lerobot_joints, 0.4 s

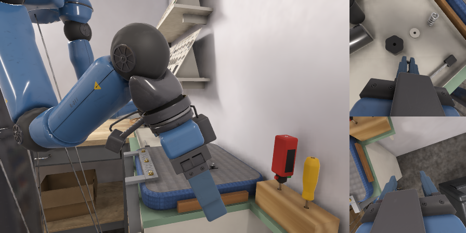R joints 34 21 102 16 -102 -34, 549 -458 200, 42 4 -91, 10 -99 0, 64. L joints 55 5 90 38 -92 -84, 419 462 46, 53 -32 -78, -52 -86 0, 9. Torso joints 804. Base. Camera 491 -733 368, 3 98 -17, 100 -3 1
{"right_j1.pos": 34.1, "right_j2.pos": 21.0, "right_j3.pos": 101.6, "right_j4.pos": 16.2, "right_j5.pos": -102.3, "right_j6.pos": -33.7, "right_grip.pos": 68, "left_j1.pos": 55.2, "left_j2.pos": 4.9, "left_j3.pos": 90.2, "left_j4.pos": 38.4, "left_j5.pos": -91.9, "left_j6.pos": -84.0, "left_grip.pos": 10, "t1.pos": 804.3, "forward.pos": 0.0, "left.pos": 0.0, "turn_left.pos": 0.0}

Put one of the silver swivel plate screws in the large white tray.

{"right_j1.pos": 34.0, "right_j2.pos": 20.9, "right_j3.pos": 101.6, "right_j4.pos": 16.2, "right_j5.pos": -102.4, "right_j6.pos": -33.7, "right_grip.pos": 68, "left_j1.pos": 55.2, "left_j2.pos": 5.3, "left_j3.pos": 86.7, "left_j4.pos": 38.3, "left_j5.pos": -89.4, "left_j6.pos": -86.0, "left_grip.pos": 28, "t1.pos": 804.3, "forward.pos": -0.1, "left.pos": 0.0, "turn_left.pos": 0.0}
